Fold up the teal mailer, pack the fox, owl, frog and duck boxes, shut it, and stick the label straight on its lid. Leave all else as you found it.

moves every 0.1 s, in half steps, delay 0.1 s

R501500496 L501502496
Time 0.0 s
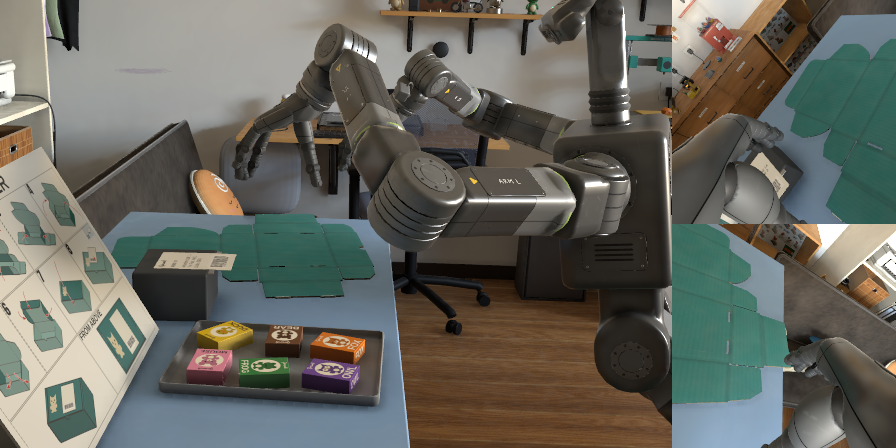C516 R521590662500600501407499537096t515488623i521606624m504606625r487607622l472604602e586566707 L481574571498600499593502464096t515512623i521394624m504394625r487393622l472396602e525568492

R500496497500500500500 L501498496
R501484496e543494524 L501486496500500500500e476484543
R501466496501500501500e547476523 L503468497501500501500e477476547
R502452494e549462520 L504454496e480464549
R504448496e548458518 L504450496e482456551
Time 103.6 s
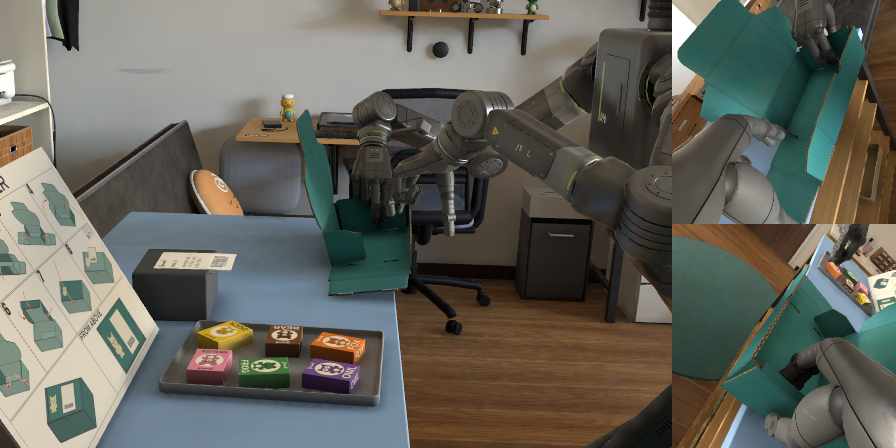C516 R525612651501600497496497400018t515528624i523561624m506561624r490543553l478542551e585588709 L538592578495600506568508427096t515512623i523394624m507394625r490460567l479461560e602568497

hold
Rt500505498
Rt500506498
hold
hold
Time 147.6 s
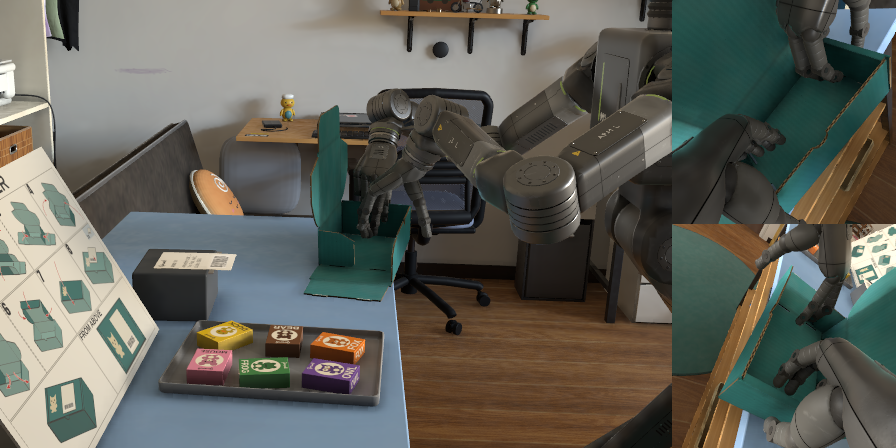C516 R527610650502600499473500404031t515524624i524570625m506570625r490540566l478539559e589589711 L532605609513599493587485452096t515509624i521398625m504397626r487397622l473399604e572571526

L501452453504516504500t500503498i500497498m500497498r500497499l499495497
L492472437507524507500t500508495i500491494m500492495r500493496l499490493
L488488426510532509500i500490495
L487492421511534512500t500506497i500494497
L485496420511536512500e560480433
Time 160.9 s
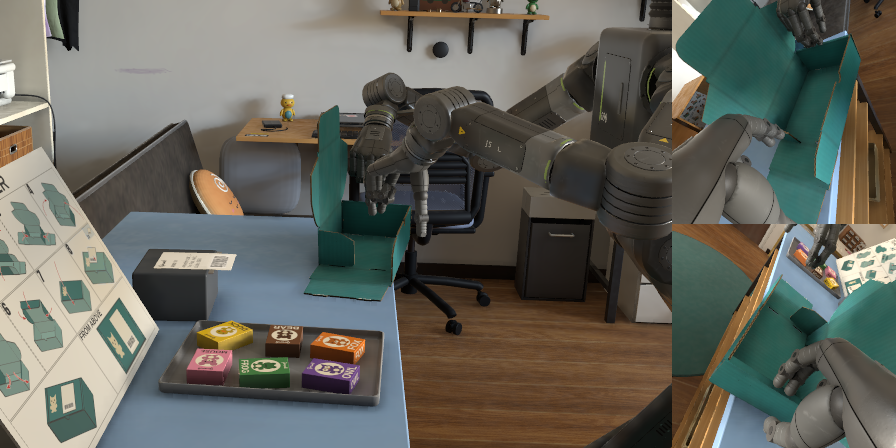C516 R524602657498600495478495403030t515524624i524569625m506569624r490540566l478539559e588586715 L529592576496600506554507416096t515512623i523393624m506393625r490460566l479461560e594561498

hold
Ri500501501m501502502
Rm501503502
Ri500502501
hold
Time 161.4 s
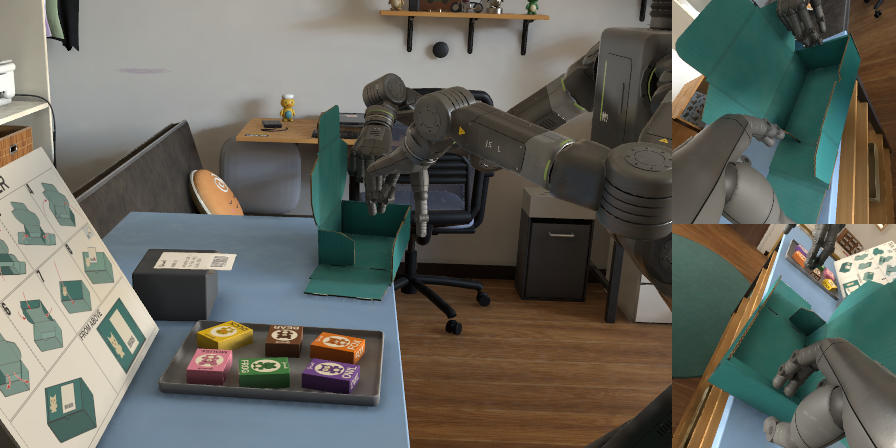C516 R524602657497600494478493403030t515524624i524569625m506569624r490540566l478539559e588586715 L529592576496600506554507416096t515512623i523393624m506393625r490460566l479461560e594561498

Ri499502501m500504502
Rm500504503
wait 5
Rm501504503
hold
hold
hold
Rm501505504
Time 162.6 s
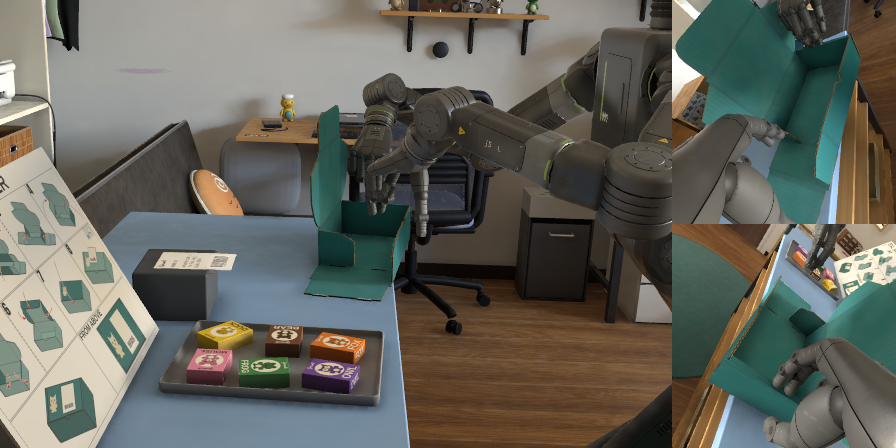C516 R524602657497600494478493403031t515524624i524570626m507569625r490540566l478539559e588586715 L529592576496600506554507416096t515512623i523393624m506393625r490460566l479461560e594561498

hold
hold
hold
hold
hold
Rm500506503
Ri500502500
hold
hold
Rm500506504
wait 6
R500506503
R500486500507504495500i500501501m500506505
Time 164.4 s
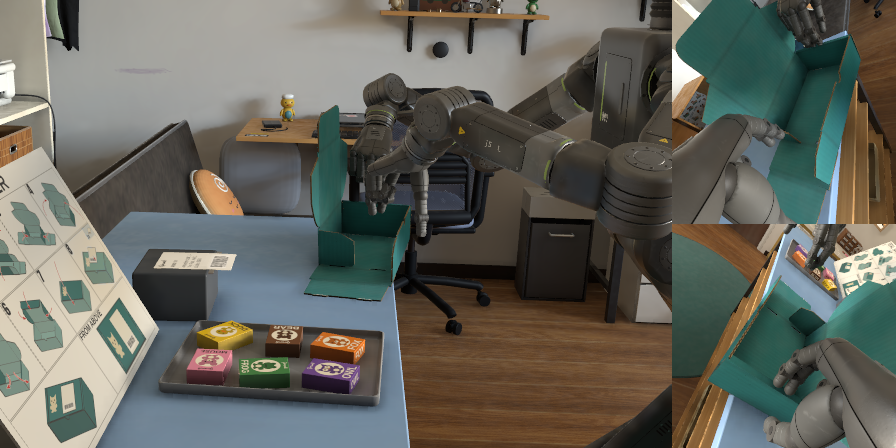C516 R524602657497600494478493403031t515524624i523570625m506570625r490540566l478539559e588586715 L529592576496600506554507416096t515512623i523393624m506393625r490460566l479461560e594561498

R503480487503516497500
R510482471497530500500i500499500m500502501
R515486462495538503500i500498499m500496497
R513488464495540503500m500495496
R512490465495540503500m500496497
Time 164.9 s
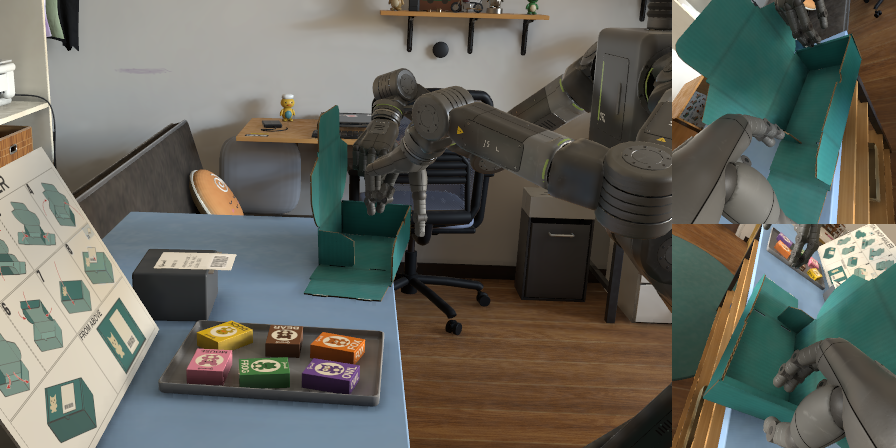C516 R526598654497600494461493408033t515524624i523570626m506574628r490540566l478539559e590587716 L528592576496600506554507416096t515512623i523393624m506393625r490460566l479461560e595560498

R509492465495538503500
R511496464493538505500
R511500464495540506500
R511502464498540506500
R509502465499538507500
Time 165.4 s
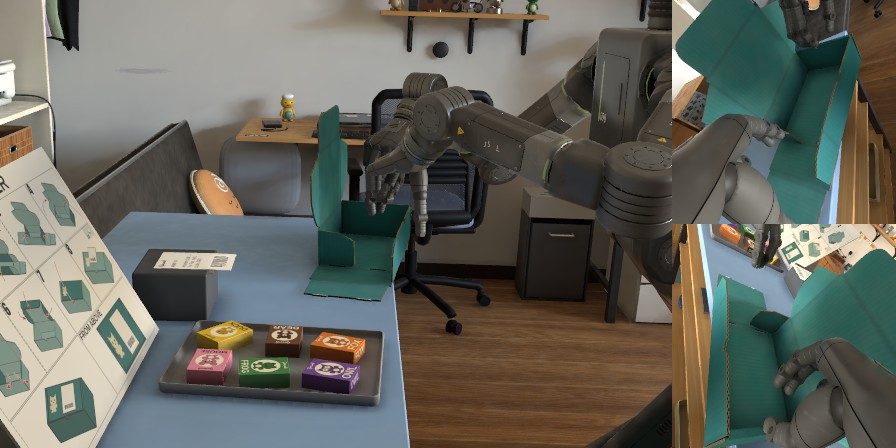C516 R529596645490599491432487427031t515524624i523569625m506571626r490540566l478539559e594593712 L528592576496600506554507416096t515512623i523393624m506393625r490460566l479461560e594560498

R508500464498538506500
R509502463496540507500e514532457
R509502463496540507500
R511502464499540507500
R509502465499540507500
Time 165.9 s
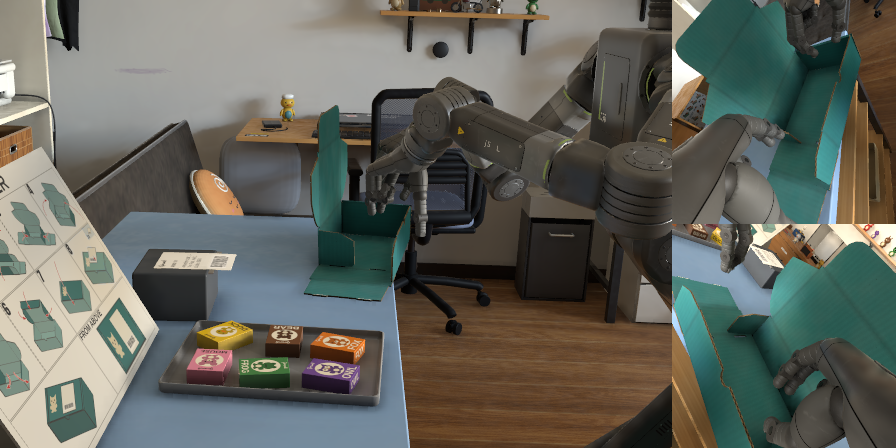C516 R531596637481598494413481455031t515524624i523569625m506571626r490540566l478539559e596600702 L528592576496600506554507416096t515512623i523393624m506393625r490460566l479461560e594561498

R508502464499540507500
R508502464498538506500e493506462
R508502464498538506500e485498466
R508502464499540507500e490500457
R509502463499540507500e498506442
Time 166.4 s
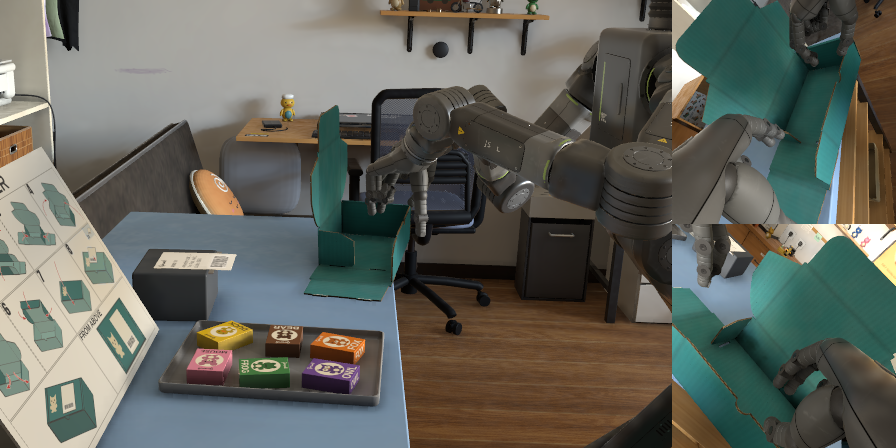C516 R534596628475597499404475487031t515524624i523569625m506571626r490540566l478539559e594603689 L528592576496600506554507416096t515512623i523393624m506393625r490460566l479461560e594561498

R509500463496538507500
R506504466498536506500
R501520477499524499500
R498534490500510494500
R494544500499502492500
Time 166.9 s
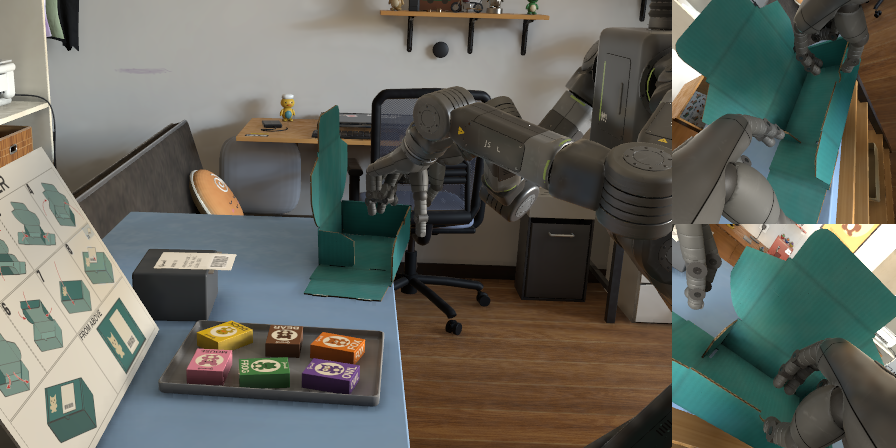C516 R536597621471595506406470518031t515524624i523569625m506571626r490540566l478539559e593604674 L528592576496600506554507416096t515512623i523393624m506393625r490460566l479461560e594561498

R492544501498498490500
R493544499499498489500
R494540498498500490500
R496526499
R497512497
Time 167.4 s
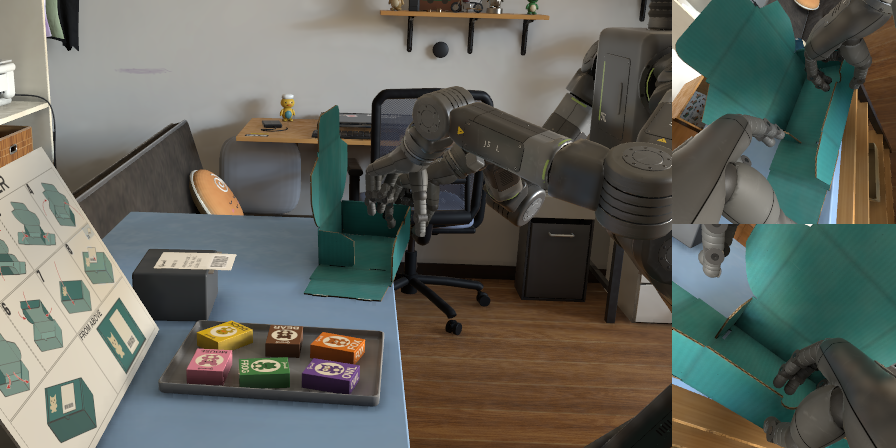C516 R535608621479598505404478519031t515524624i523569625m506571626r490540566l478539559e597606674 L528592576496600506554507416096t515512623i523393624m506393625r490460566l479461560e594561498

hold
Rt500501500i500498500m500497499
Rt500503500i500496500m500494499
Ri500496500m500495500
Rt500503500i500496500m500496500
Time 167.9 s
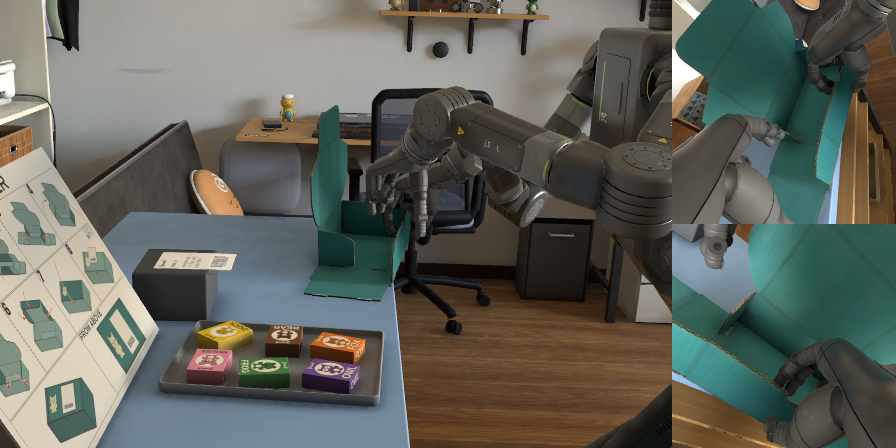C516 R535609621479598504404479519028t515525624i524568625m506568625r490540566l478539559e598607675 L528592576496600506554507416096t515512623i523393624m506393625r490460566l479461560e594561498

Rt500503500i500496500m500496500
Rt500503500i500496500m500495500
Rt500503500i500496500
Rt500503500i500496500m500496500
Rt500503500i500495500m500495500
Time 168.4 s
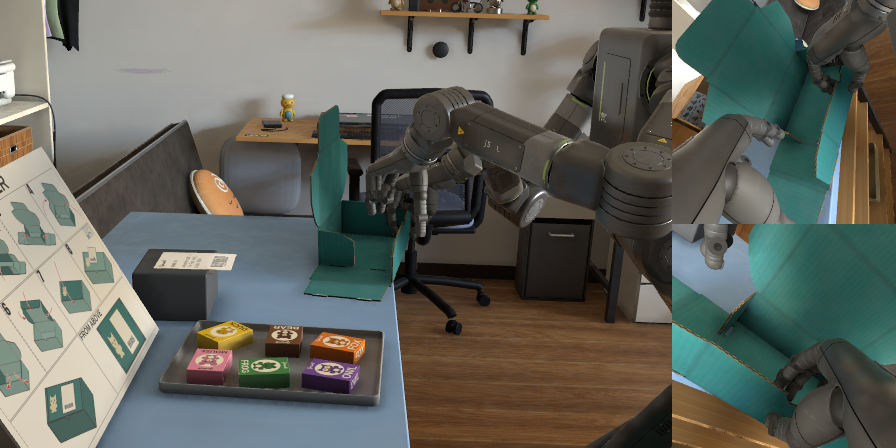C516 R535609621479598504404479519017t515529624i524561625m506561625r490540566l478539559e598607675 L528592576496600506554507416096t515512623i523393624m506393625r490460566l479461560e594561498

Rt500504500i500495500
Ri500495500m500495500
Rt499504500i500495500m500495500
Rt499504500i500495500m500495500
Rt500504500i500496500
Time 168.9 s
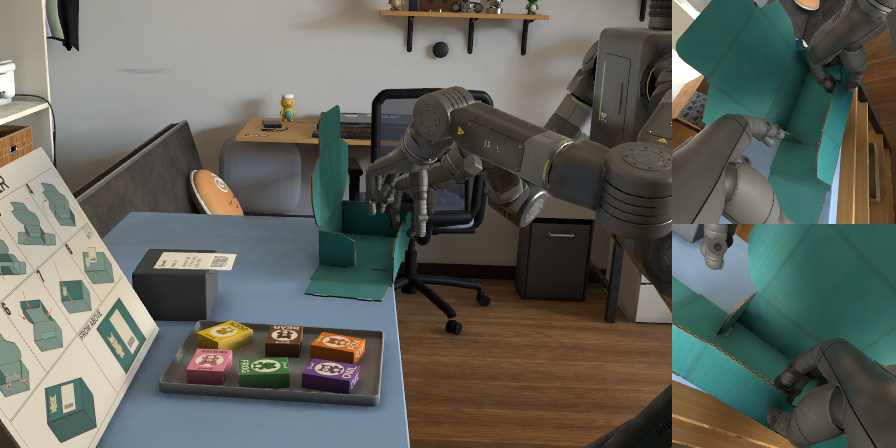C516 R535609621479598504404479519005t515534624i524554626m506554625r490540566l478539559e598607675 L528592576496600506554507416096t515512623i523393624m506393625r490460566l479461560e594561498

Rt500504501m500499500
R499502499t501511496i498494497m499494496r500500499
Rt503523489i496488494m499488493r500500497l501500498
Rt505533482i495483491m498483489
Rt504531484m498484491r500500497l501501497
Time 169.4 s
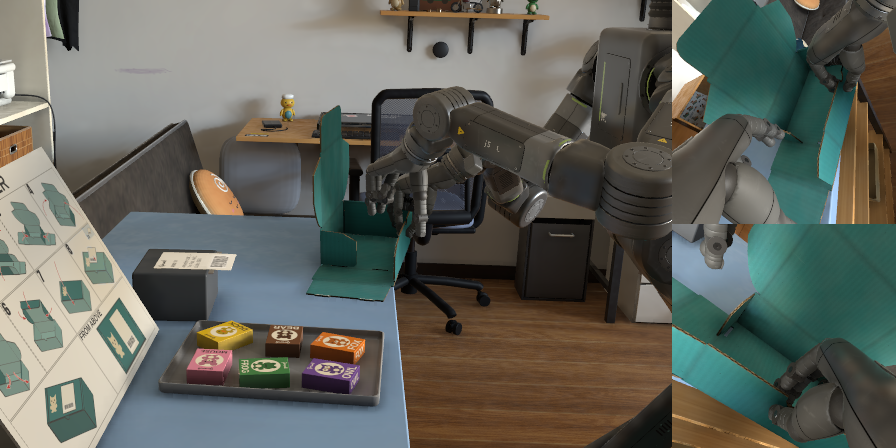C516 R535609621479598504404479519000t515538624i523551625m507551625r490540565l479539559e598607675 L528592576496600506554507416096t515512623i523393624m506393625r490460566l479461560e594561498

Rt504531484m496484491r500500497
Ri495484493r500500497l500500498
Rr500500497l500500498
hold
R500500500500498500500i496483492r500501497l500501498
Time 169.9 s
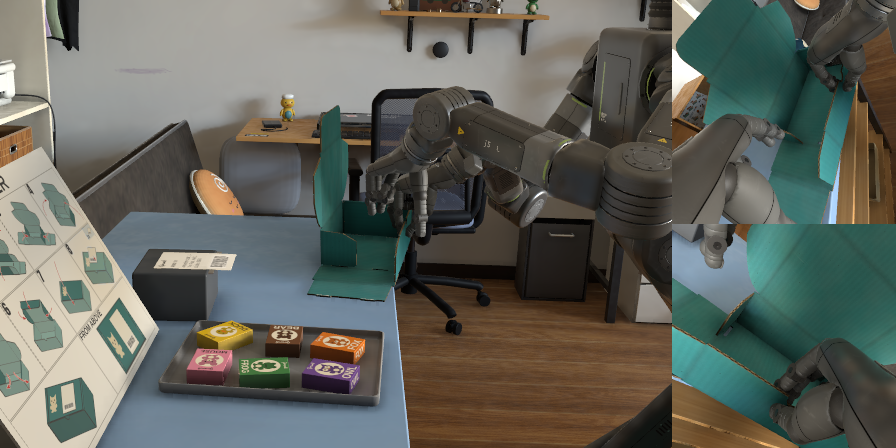C516 R535609621479598504404479519000t515539623i523550625m507551625r490540561l479540555e598607675 L528592576496600506554507416096t515512623i523393624m506393625r490460566l479461560e594561498

R503500500500494500500
R507502504501490499500
R513502506501486499500i496484492r500501498l500501498e506504532
R516502509500484500500e510504540
R516500509500482500500
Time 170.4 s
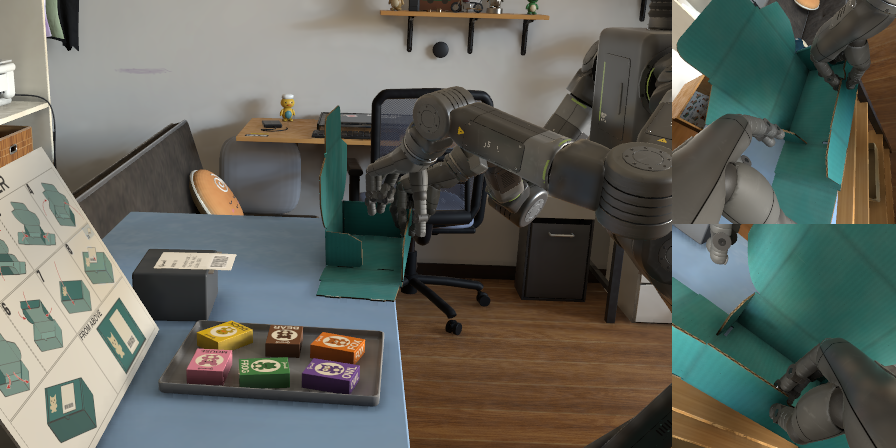C516 R537609622480598503403479513000t515539623i523550625m507551625r490541558l478541552e599607678 L528592576496600506554507416096t515512623i523393624m506393625r490460566l479461560e594561498

R515500508500484500500r499501499
R513502506500484500500
R510502504500488500500
R504500504500492500500
hold
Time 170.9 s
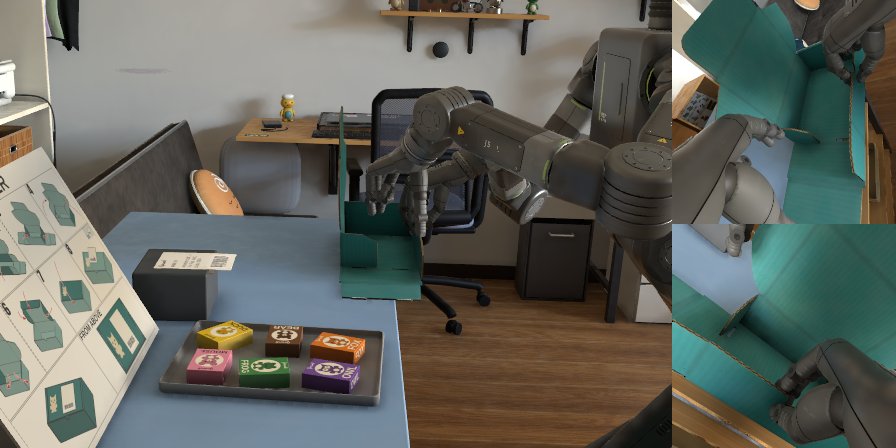C516 R541609624479598500402479499000t515539623i522550625m507550625r490542556l478542551e601608685 L528592576496600506554507416096t515512623i523393624m506393625r490460566l479461560e594561498

R499502499
hold
hold
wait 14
Rt503528487i497485493m498485491r500501500
Rt501513495i499493497m499493496
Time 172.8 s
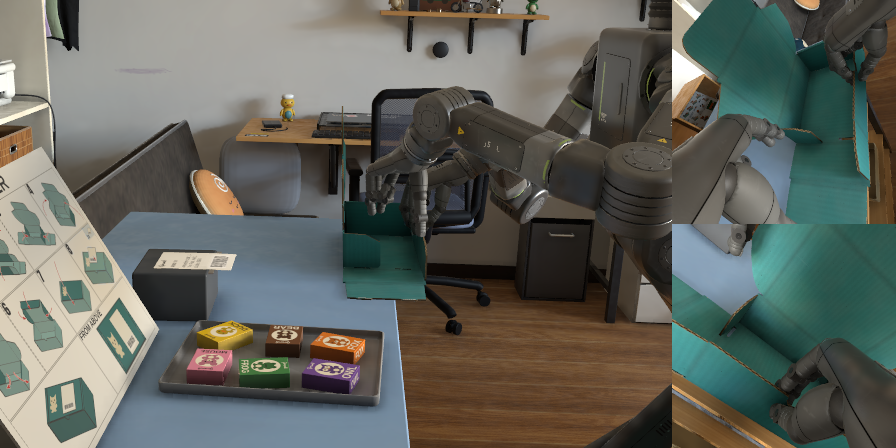C516 R542609624479598500402479498000t515539623i522550625m507550625r490542556l478542551e601608686 L528592576496600506554507416096t515512623i523393624m506393625r490460566l479461560e594561498

Rt500500499i499500500m501500500r500499500
Rt500499500i498501500m501501500r500499500
Rt500499500i499502500m500502500
Rt500499500i499502500m500502500
Rt500497500i499504500m500504500
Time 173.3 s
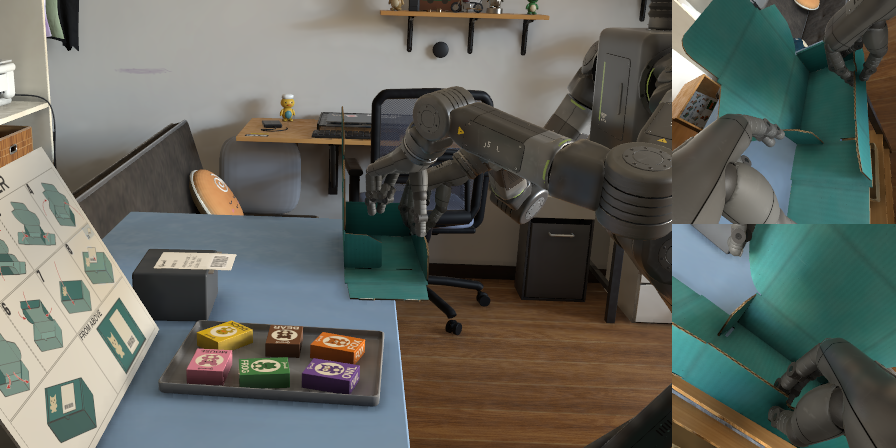C516 R542609624479598500402479498002t515535624i523552626m507552625r490542556l478542551e601608686 L528592576496600506554507416096t515512623i523393624m506393625r490460566l479461560e594561498

Rt500491500i500513500m500512500r500500503l501498502
Rt500486500i501518500m499516500r500499504l501497503
Rt500483500i501519500m499519500r500499507l501498506
Rt500483500i501517500m499518500
Rt500482501i501517500m500518500r500500504l500500503
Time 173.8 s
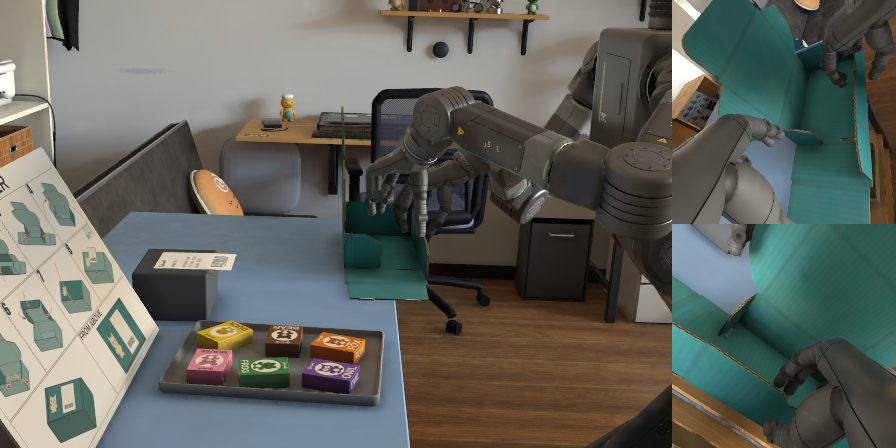C516 R542609624479598500402479498038t515519624i523573626m506572625r490541562l479539556e601608686 L528592576496600506554507416096t515512623i523393624m506393625r490460566l479461560e594561498

Rt500482501i501517500m500517500r500500502l500500502
Rt500482500i500517500m500517500r500500502l500500502
Rt500489500i500512500m500512500
Rt500496500
hold
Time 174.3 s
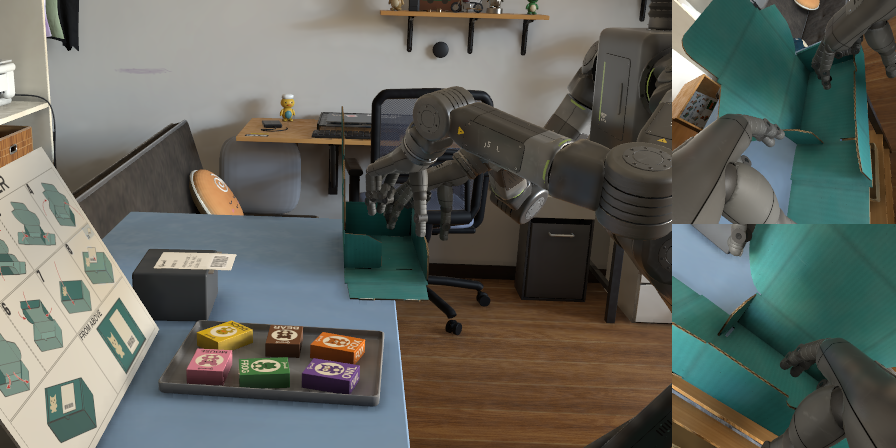C516 R542609624479598500402479498089t514494625i524598626m506597625r490541566l478539559e601608686 L528592576496600506554507416096t515512623i523393624m506393625r490460566l479461560e594561498

R496502502500498497500
R495502506502496494500
R493502507501494493500
R493502507501494493500
R493504507501494493500
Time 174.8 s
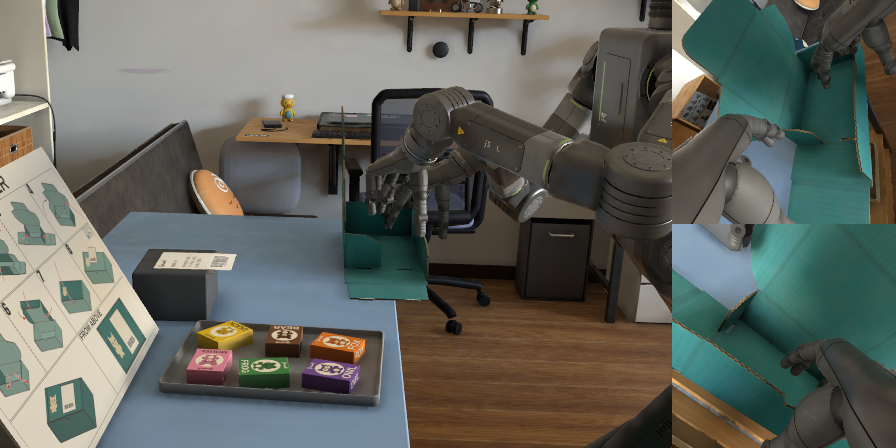C516 R541609626482598500402482495089t515495625i524599626m506598625r490541566l478539559e601607687 L528592576496600506554507416096t515512623i523393624m506393625r490460566l479461560e594561498

R493504507501496493500
R493504507501496493500
R493502507501494493500
R493504507502494491500
R493504507501494493500
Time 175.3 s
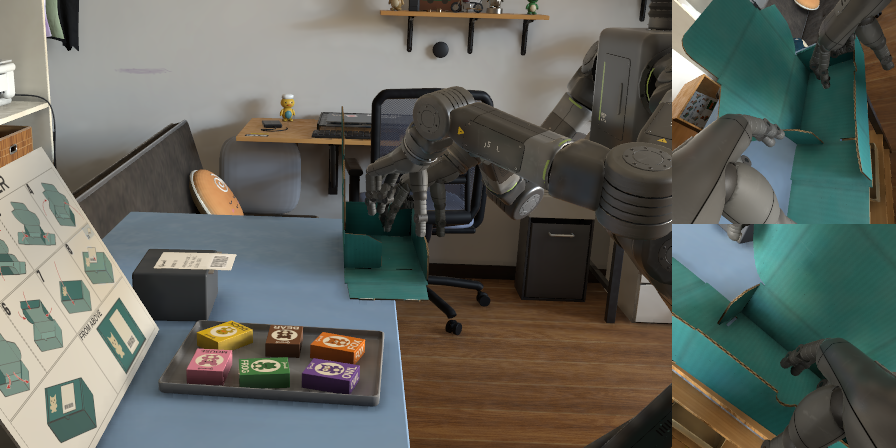C516 R540610628488599500401488490089t515495625i524599626m506598625r490541566l478539559e600606689 L528592576496600506554507416096t515512623i523393624m506393625r490460566l479461560e594561498

R493504507502494494500
R493504507502494494500
R493504507501494493500
R493502507501494493500 L500502497
R493502507501496493500 L531508498503498500500
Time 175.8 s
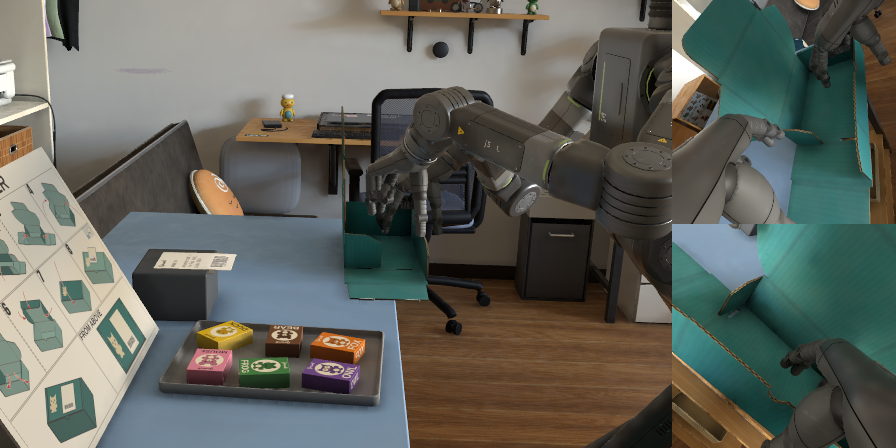C516 R540611631494600500401495485089t515495625i524599626m506598625r490541566l478539559e598605691 L528592576496600506554507416096t515512623i523393624m506393625r490460566l479461560e594561498

R493504507502496491500 L575514500504494501500
R493504507501494493500 L603522501506490502500
R495502506501494493500 L609526500506488505500
R493504507501494493500 L594542500510490506500
R492504509501494493500 L574562498513490509500
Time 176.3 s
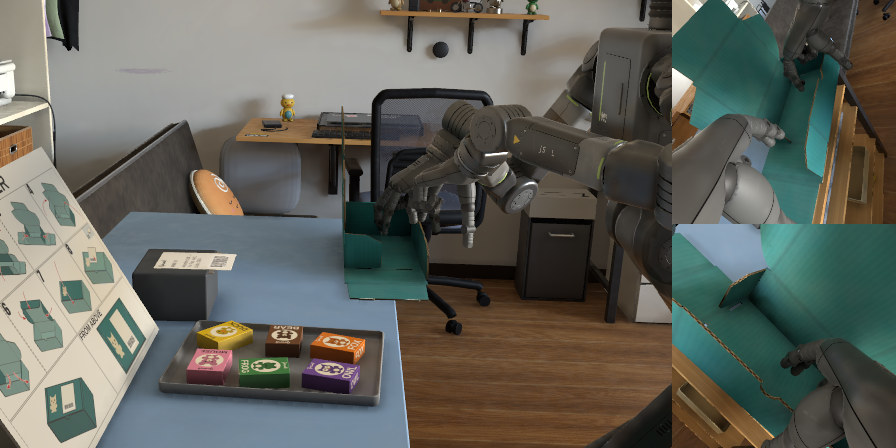C516 R539611633501600501402501480089t515495625i524599626m506598625r490541566l478539559e597604693 L549596577493599509560512421096t515512623i523393624m506394625r490460566l479461560e608557490

R492504509501494493500 L558576498516490512500
R492504506501496493500 L549580498519490514500
R492504506501496493500 L537560498515494510500
R493504507502494494500 L518532497
R493504507502494494500 L500508497501500501500
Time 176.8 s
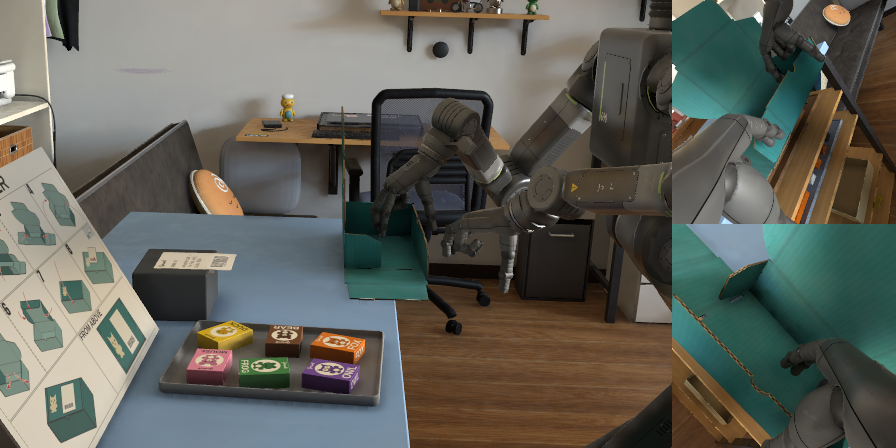C516 R538612635507600502403507476089t515495625i524599626m506598625r490541566l478539559e596603694 L563613577482596521564528428096t515512623i523394624m506394625r490460566l479461560e624553485

R493504507501494493500
R493504507502494491500
R493504507502494491500
R493508505
R496514502
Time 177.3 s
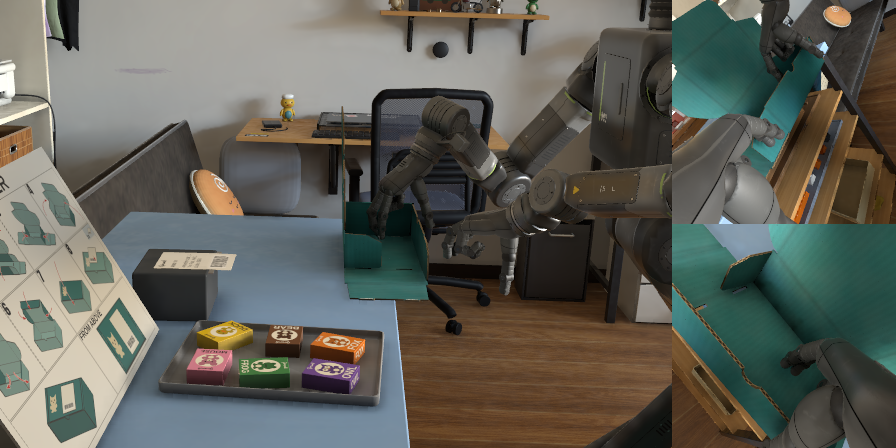C516 R537613638513599504405514471089t515495625i524599626m506598625r490541566l478539559e594601696 L562613577482596521563528428096t515512623i523394624m506394625r490460566l479461560e625553485

R497520500
R497520497
R496520496
R494520498
R496522499 L483512498501496501500
